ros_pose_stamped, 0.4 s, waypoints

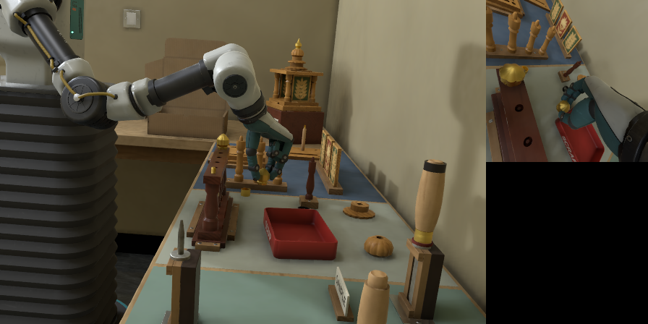R 590 -318 879, 0 0 -100, 75 67 0, 20, tips 15 29 124, 24 64 125, 6 63 125, -10 43 56, -22 42 51. Base. Camera 568 -1233 1117, -2 97 -23, 100 4 7
pose: {position: {x: 0.5904, y: -0.3178, z: 0.8793}, orientation: {x: -0.408, y: -0.913, z: -0.001, w: 0.002}}
gripper: {position: 0.0199}
thumb: {thumb_x: 0.0150, thumb_y: 0.0287, thumb_z: 0.1239}
index: {index_x: 0.0236, index_y: 0.0643, index_z: 0.1249}
middle: {middle_x: 0.0059, middle_y: 0.0628, middle_z: 0.1252}
ring: {ring_x: -0.0102, ring_y: 0.0427, ring_z: 0.0557}
little: {little_x: -0.0219, little_y: 0.0419, little_z: 0.0510}
base: {forward: 0.0000, left: 0.0000, turn_left: 0.000}

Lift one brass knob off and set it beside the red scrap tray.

pose: {position: {x: 0.5949, y: -0.3112, z: 0.8103}, orientation: {x: -0.422, y: -0.907, z: 0.000, w: -0.001}}
gripper: {position: 0.0050}
thumb: {thumb_x: 0.0165, thumb_y: 0.0437, thumb_z: 0.1198}
index: {index_x: 0.0226, index_y: 0.0581, index_z: 0.1233}
middle: {middle_x: 0.0063, middle_y: 0.0557, middle_z: 0.1221}
ring: {ring_x: -0.0103, ring_y: 0.0429, ring_z: 0.0553}
little: {little_x: -0.0212, little_y: 0.0411, little_z: 0.0517}
